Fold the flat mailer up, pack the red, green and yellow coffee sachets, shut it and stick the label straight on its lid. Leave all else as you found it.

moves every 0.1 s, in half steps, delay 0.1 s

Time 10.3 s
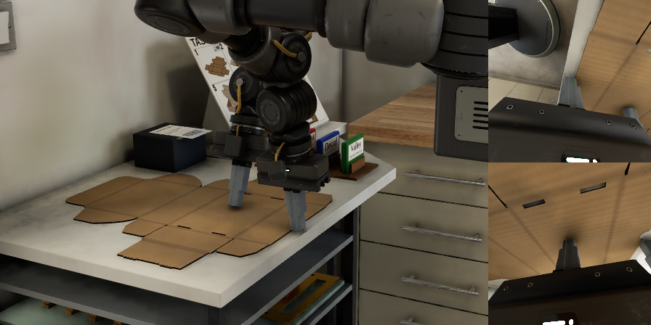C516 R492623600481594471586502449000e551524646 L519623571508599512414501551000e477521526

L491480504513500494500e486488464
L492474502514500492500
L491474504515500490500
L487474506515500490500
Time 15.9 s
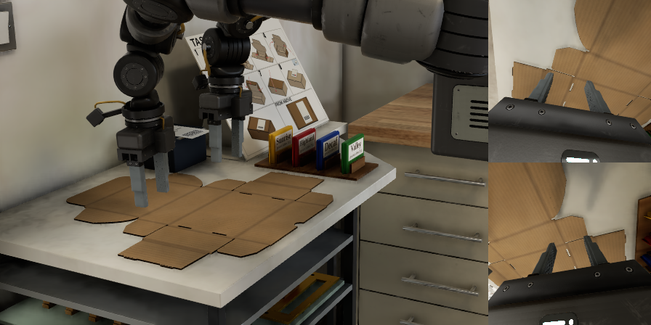C516 R489610632498600491565508576046e549517640 L461610576504600505535494594054e475515519

R508502442483568493461 L607504488498430492460
R507506444483566493500 L605504490498432492468
R506506446483568493500 L607506491498430492500e494520490
R507506444483568493500 L608504489500430493500e498516496
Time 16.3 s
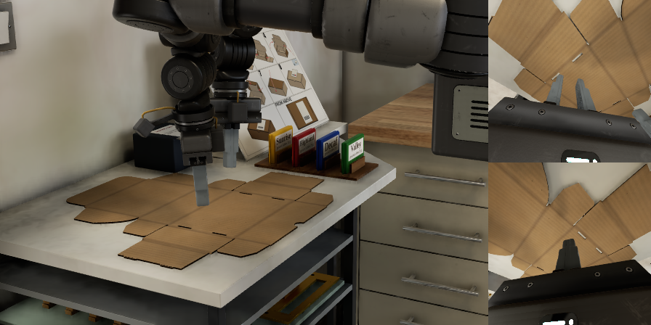C516 R490611620496598482592510537000e550522644 L482611573506600507487494599018e472519513

R508502442483568493500 L609504487498430492500
R508502442483568493500 L609504487499430490500
R507504444483568493500 L608504489499430490500
R504508445485568494500e510534515 L605506490500430493500
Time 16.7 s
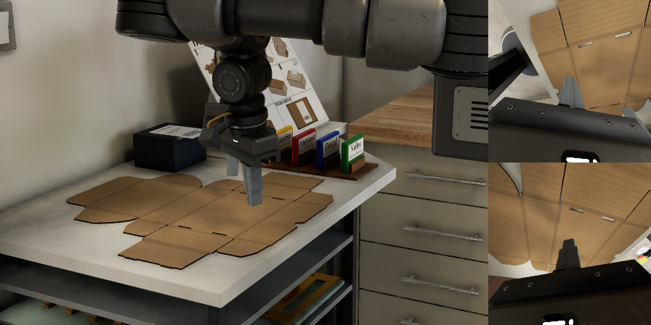C516 R491612609491596474599507489000e553529648 L504612571507599510442496581000e472523513

R504520449485560494500 L593520491500438493500
R503544463489546496500 L569546493500454493500
R504556477492530498500 L541556494499472495500
R500542488 L515542497
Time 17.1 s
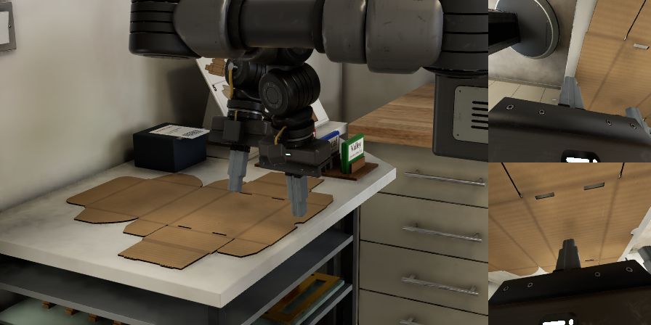C516 R492618600484594471588501453000e554538650 L521618569507599512415500553000e474530520

R499526497 L504526500500496500500
R500518500500500500500 L500518500
R502518501 L501514498
R502522501 L500506500
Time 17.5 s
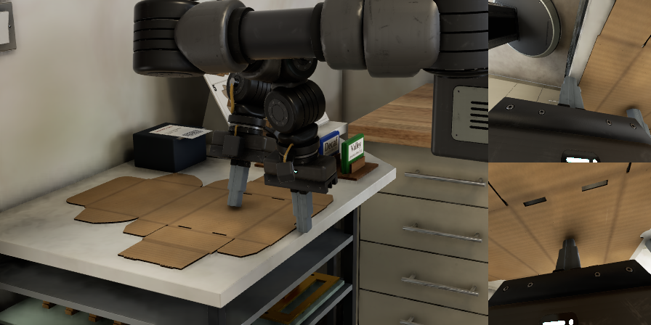C516 R492623599482594470586500449000e555543650 L522624569507599512414500550000e475536522

R502528501 L495502504
L486502508
R503528499 L480502511e498492496
R505528499 L477502512
